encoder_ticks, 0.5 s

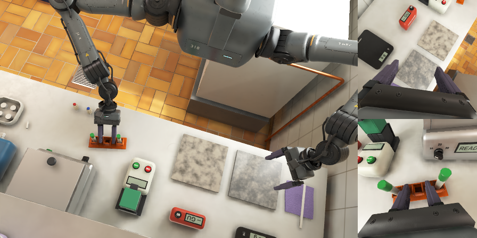R joints 74 82 -94 129 -27 -33 -79, 496 -303 914, 72 18 -67, 25 -97 0, 40. L joints -18 127 23 110 -44 38 -100, 492 310 1116, 23 -40 -89, -91 -40 -6, 94. Torso joints 520. Base. Camera 799 -55 2036, -39 0 -92, -27 96 12
2893,2982,976,3521,1736,1676,1146,40,1839,3489,2308,3305,1548,2485,909,94,520,0,0,2048

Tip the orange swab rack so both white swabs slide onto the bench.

2887,2969,975,3508,1744,1674,1141,0,1839,3489,2308,3305,1548,2485,908,94,520,0,0,2048
